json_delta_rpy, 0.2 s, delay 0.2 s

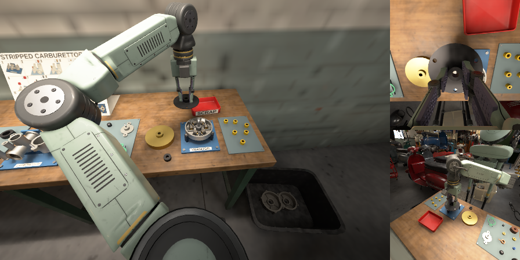R 723 -15 166, -1 -1 -100, 0 -100 1, 26. Base. Head -5 46. Camera 236 -7 482, 69 -6 -72, -9 -100 0

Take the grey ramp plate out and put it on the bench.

{"arm": {"position": {"x": 30.1, "y": 19.8, "z": -33.5}, "grip": 0.15}}
